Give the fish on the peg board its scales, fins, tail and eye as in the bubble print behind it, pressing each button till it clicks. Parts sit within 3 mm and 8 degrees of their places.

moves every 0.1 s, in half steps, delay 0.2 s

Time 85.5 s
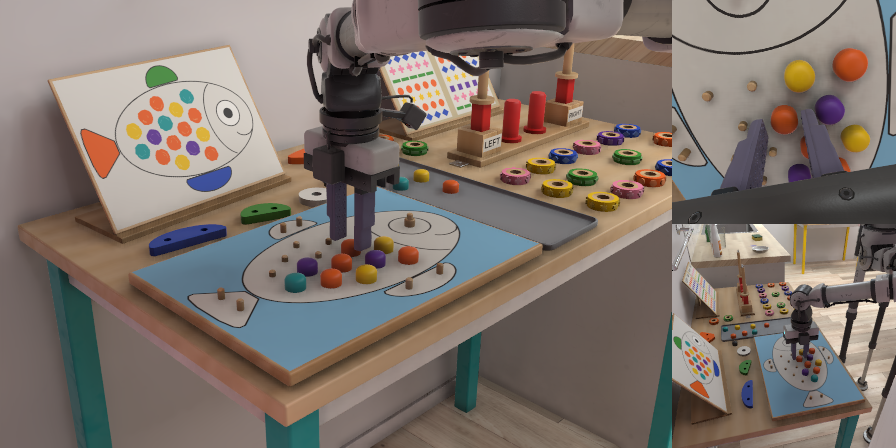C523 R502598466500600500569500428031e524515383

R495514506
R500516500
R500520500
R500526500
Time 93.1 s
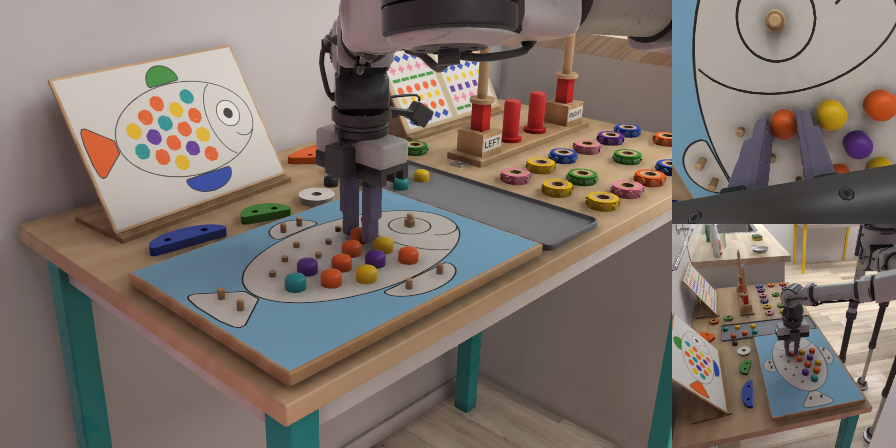C523 R506602475500600500569500428023e519517391

hold
hold
R500502500500500500500
hold
hold
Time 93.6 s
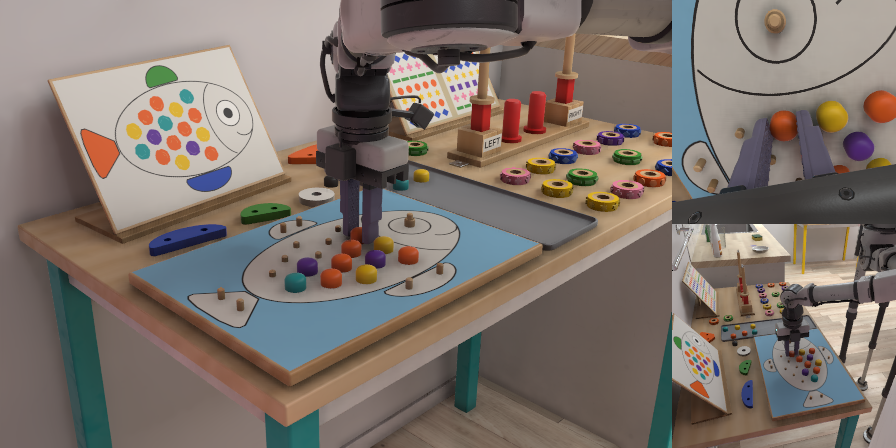C523 R506602475500600499569500428023e519517391

hold
R500500500
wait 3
R500500500500500500510
R500500500500500500508
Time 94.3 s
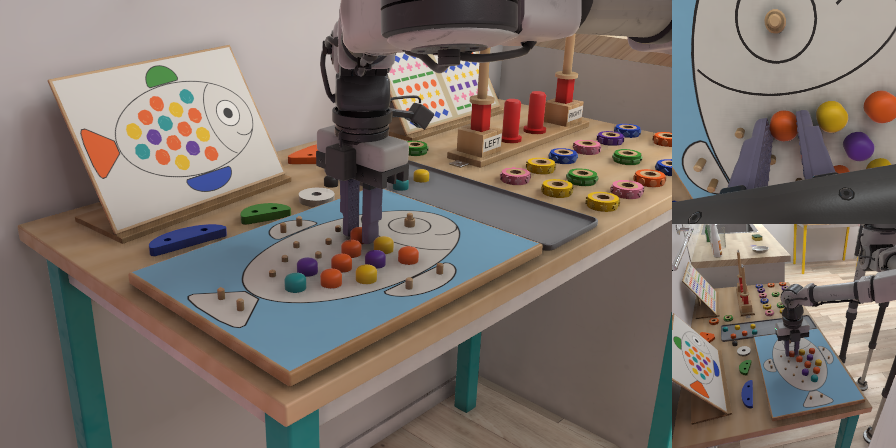C523 R506602475500600500569500428023e519517390

hold
hold
R500494500
R500476500
R500458506
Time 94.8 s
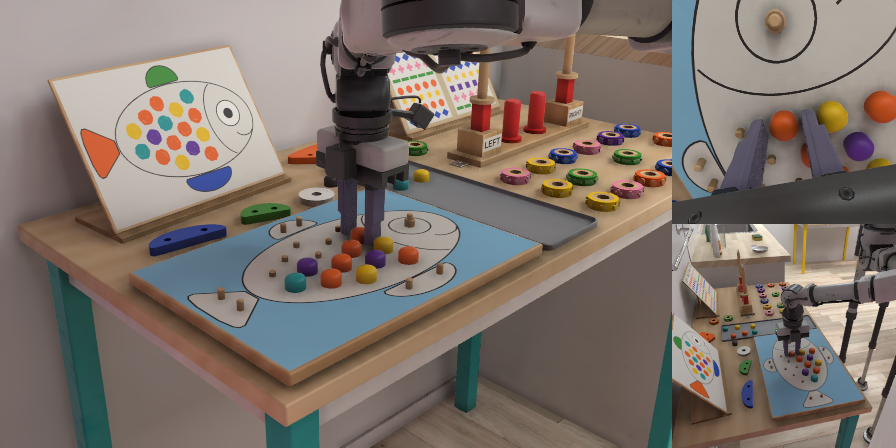C523 R506602475500600500569500428031e519517390

R506456526
R514466549
R522478574
R528488592
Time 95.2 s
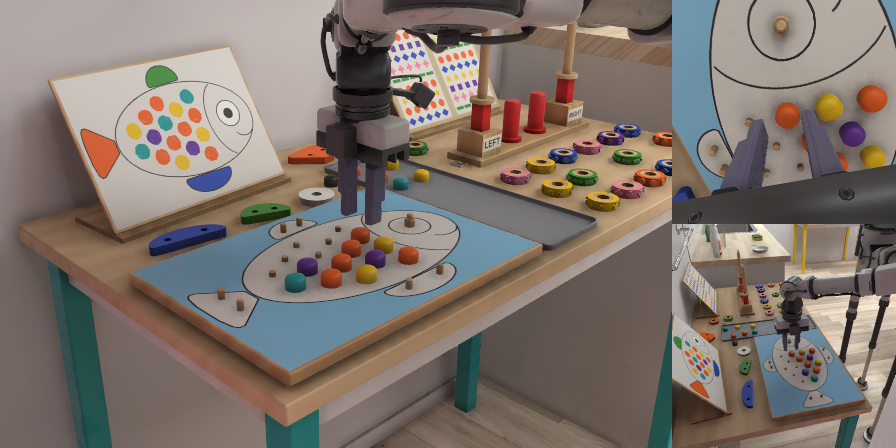C523 R507594479500600500569500428031e518513394

R532496602
R533500606
R533500610
R533500608
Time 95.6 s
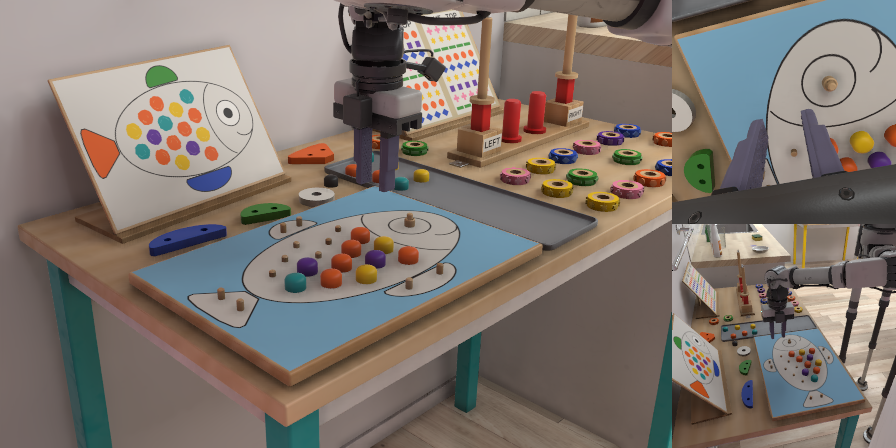C523 R513592499500600500569500428031e510513415

R530504598
R527510586
R521518566
R514520547
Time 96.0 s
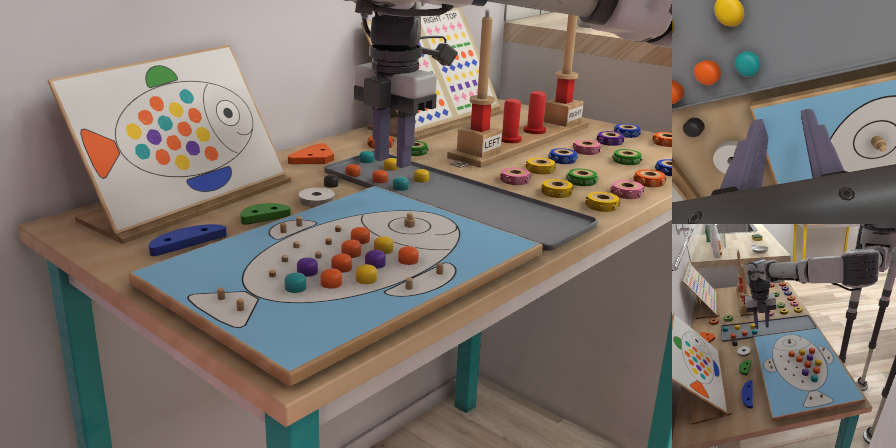C523 R519593521500600499569500428031e508515437

R506512524
hold
hold
R500504498
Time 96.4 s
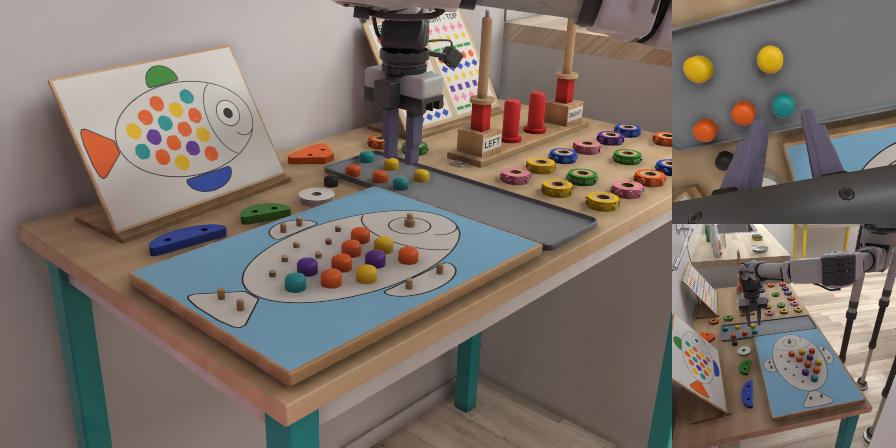C523 R522596530500600500569500428031e508517443

R500520500
R500538500
R500540502
R500532500
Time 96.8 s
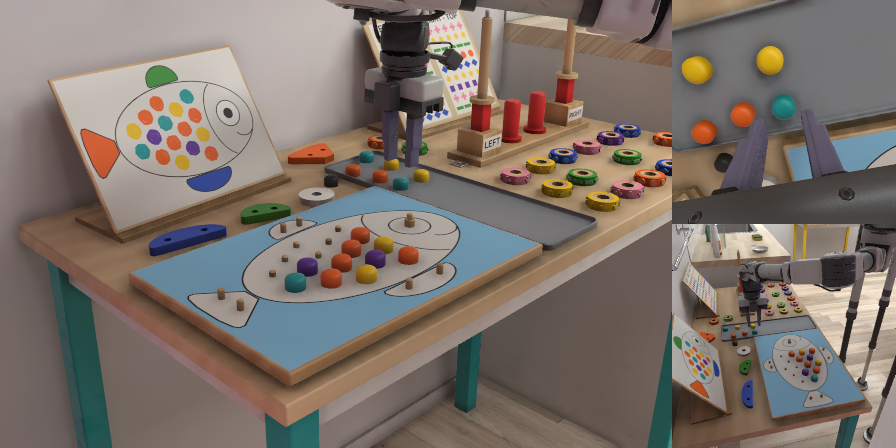C523 R522599529500600500569500428031e508520444

R500522500
R500512500
hold
hold
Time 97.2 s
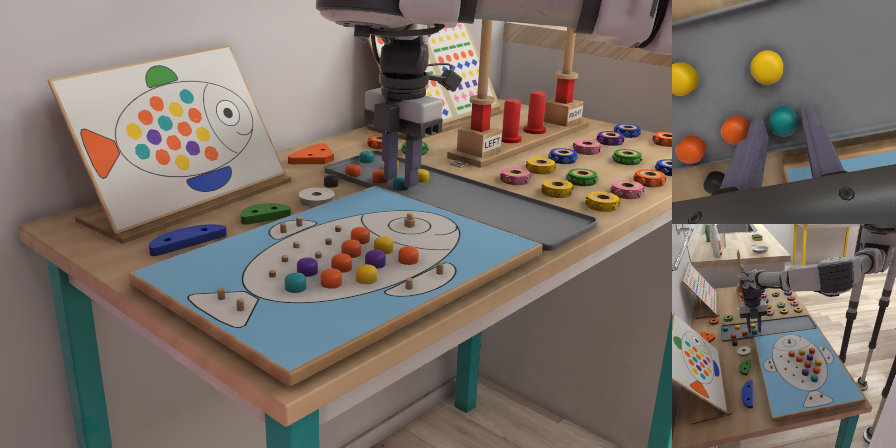C523 R522605530500600500569500428031e507522444

R500500500
hold
R500500500500500498469
hold
hold
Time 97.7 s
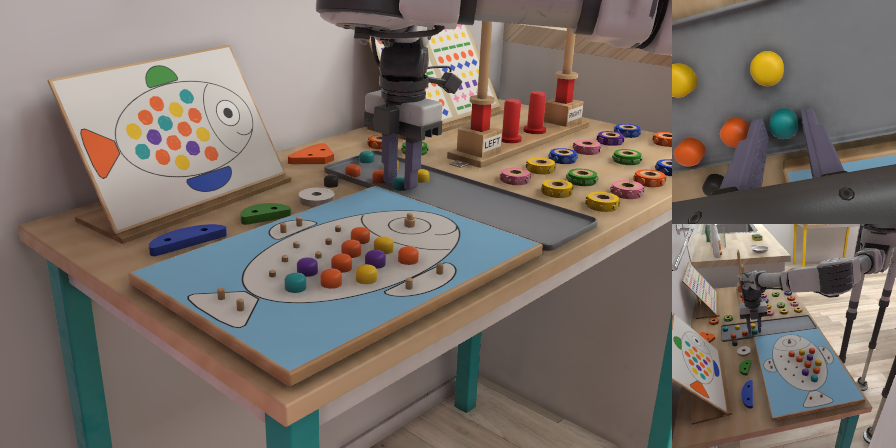C523 R522605530500600500569500428031e507522444

hold
hold
hold
R500498500
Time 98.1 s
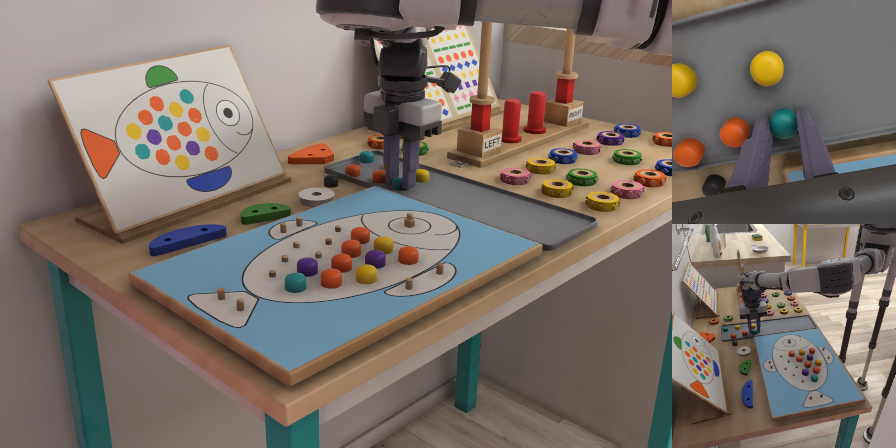C523 R522605530500600500569500428023e507523444

R500480500
R498460496
R490450477
R480452453
R466462428500500500500
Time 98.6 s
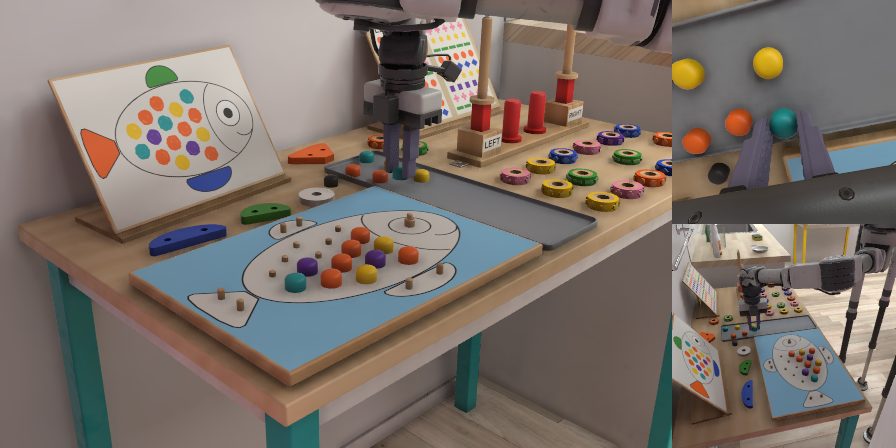C523 R521598528500600500569500428023e508519441

R459472411
R454484399
R453492393
R453498389
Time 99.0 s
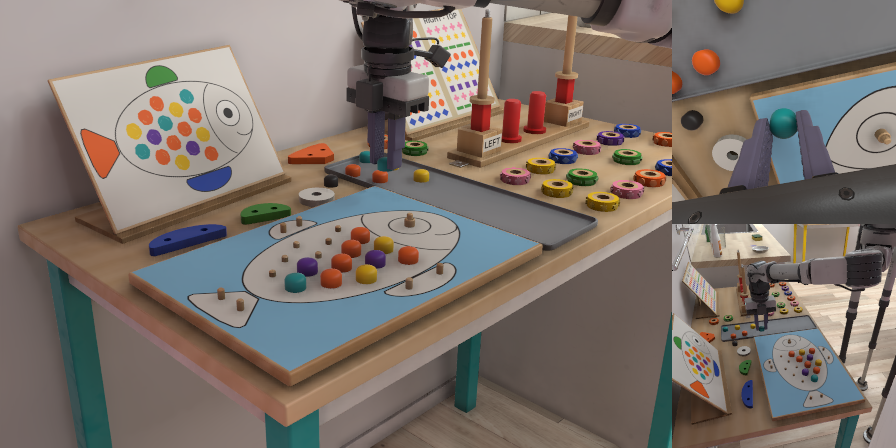C523 R513592509500600500569500428023e509513422

R453500389
R451502390
R451500392
R456502401e542504418
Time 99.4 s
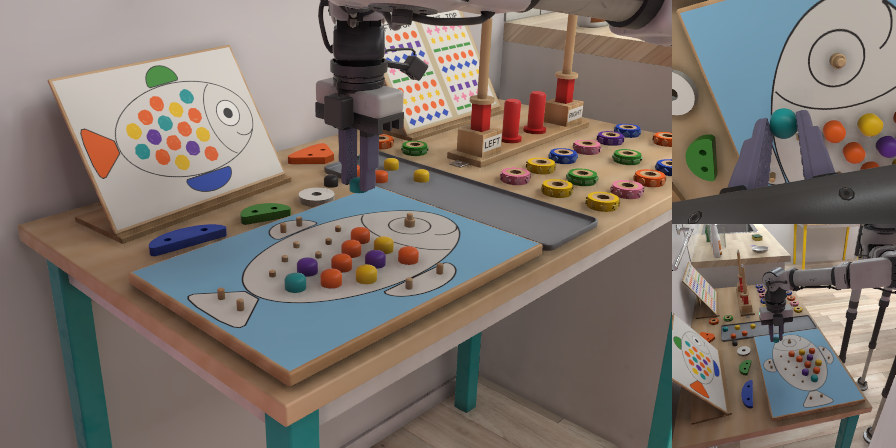C523 R503591485500600500569500428023e516512399

R461502413e537508435
R468504432
R478506452
R490506473
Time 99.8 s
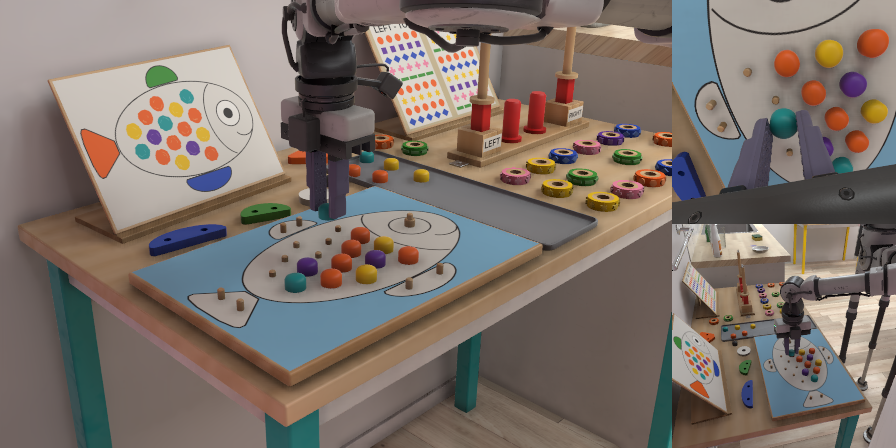C523 R495592466501600500569500428023e524513384

hold
hold
hold
hold
R498516500
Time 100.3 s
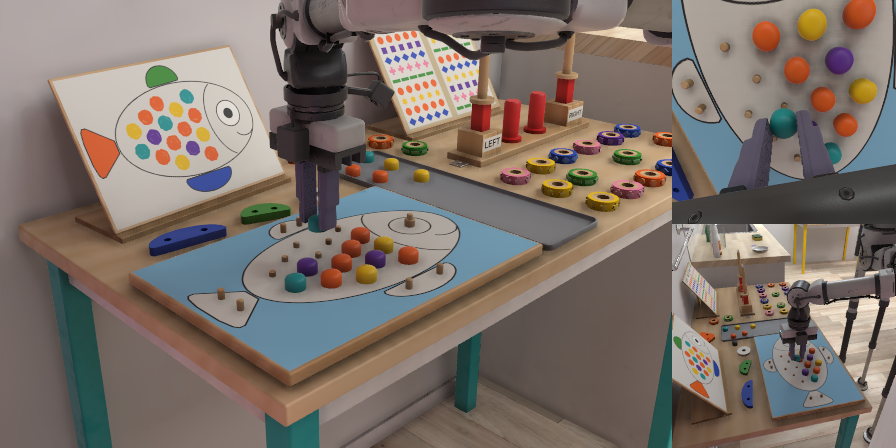C523 R493593463500600500569500428023e526513382

R498534498
R500536498
R500528500
R500518500
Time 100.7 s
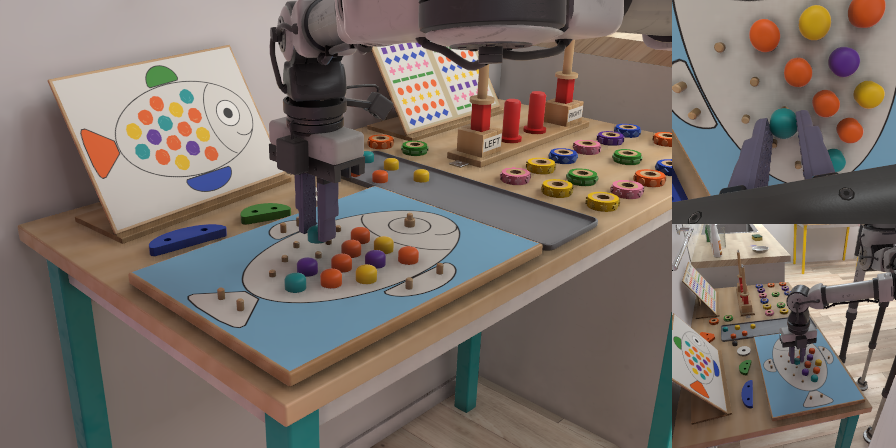C523 R493598463501600500569500428023e525516382

R500514500
R500510500
R500510500
R500512500
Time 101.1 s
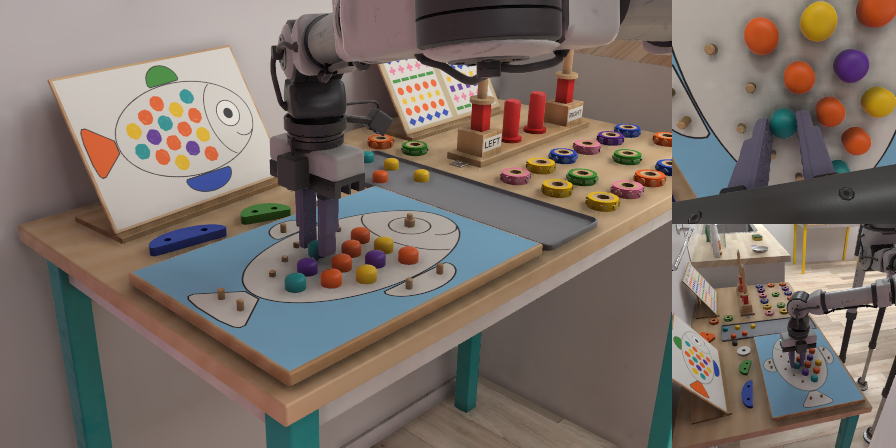C523 R493601463500600500569500428023e524518382

R500514500
R500516500
hold
hold
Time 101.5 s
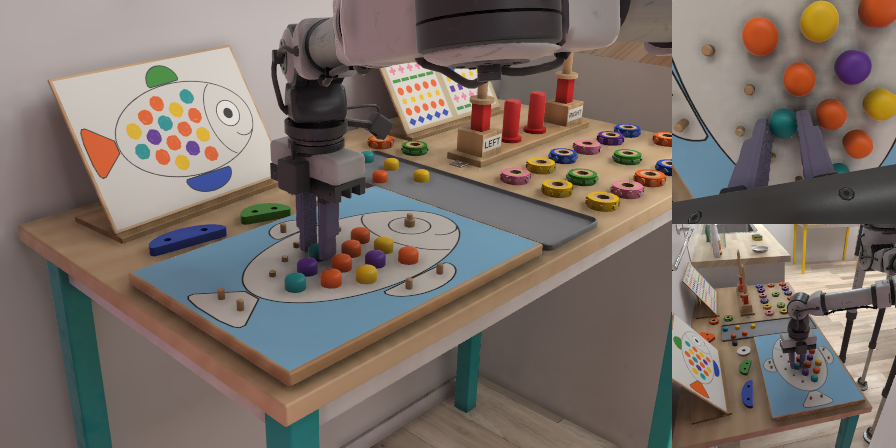C523 R493602463500600500569500428023e524518382

hold
R498502500
hold
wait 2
R500500500
